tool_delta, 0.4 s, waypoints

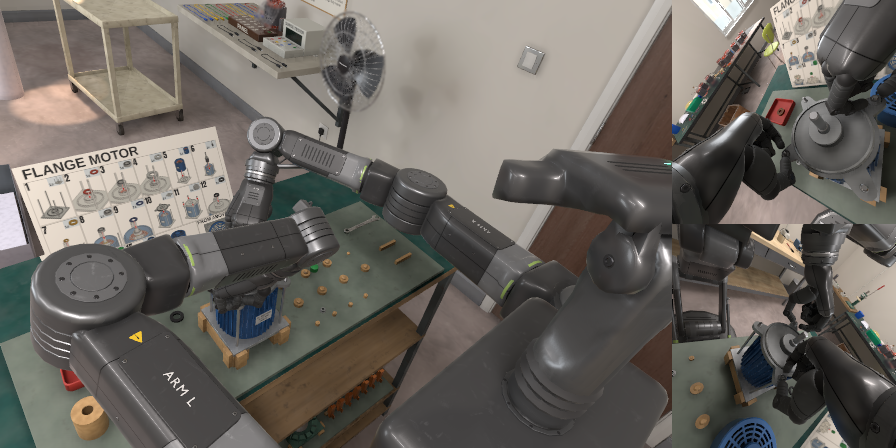R -60 621 656, -1 100 -4, -15 -4 -99, 5, tips 17 32 106, 18 61 108, 7 44 74, -10 40 66, -21 39 59. L -69 622 513, 0 100 0, 100 0 -5, 5, tips 17 -32 106, 18 -62 108, 6 -44 72, -10 -41 64, -22 -40 57. Base. Camera 1664, 11 62 77, 99 -17 0

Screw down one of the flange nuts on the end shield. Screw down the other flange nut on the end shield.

R500499501501500500497t500503500i500497500m500500500r500500499l500501498 L500500500500499500496t500496500i500504500m500500502r500501502l501501502 B500500500
